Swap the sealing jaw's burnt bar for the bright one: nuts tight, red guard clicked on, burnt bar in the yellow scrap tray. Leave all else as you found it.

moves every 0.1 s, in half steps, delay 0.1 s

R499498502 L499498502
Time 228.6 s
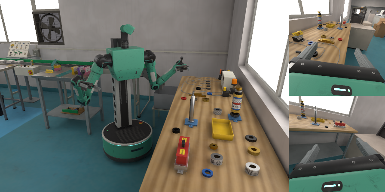C520 R409615611575507435442461429110e356676712 L597621759498508400401511502110e530678826

R499494502 L499494502
R499482502e500484500 L499482502e500484500
R500466500e500466500 L500466500e500466498
R500452502e500456498 L500454500e502456501
R499448502e497456495 L499448502e505456503
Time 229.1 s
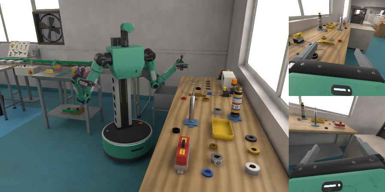C520 R409608611575507435442461429110e355670711 L598614759498508400401511502110e530672826

R499450502e497458495 L499450502e505458503
R499458502e500460500 L499458502e500460500
R498460500e500460502 L499460502e498460500
R498460500e500460502 L500460502e498460499
R500460502e502460501 L500462502e498460499
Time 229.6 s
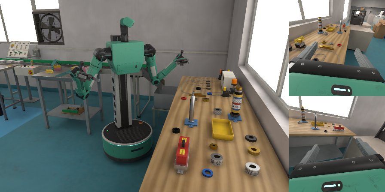C520 R409596611575507435442461429110e355658711 L598602759498508400401511502110e531660827

R500468502e504464509 L499470502e491462496
R499484502e504478509 L499484502e491478496
hold
hold
hold
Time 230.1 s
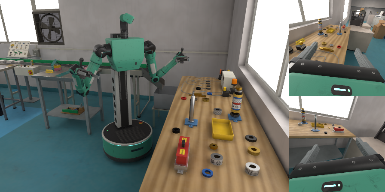C520 R409592611575507435442461429110e356653712 L597598759498508400401511502110e530655826

hold
hold
B501498501
B502495503
B504491505
B507487506
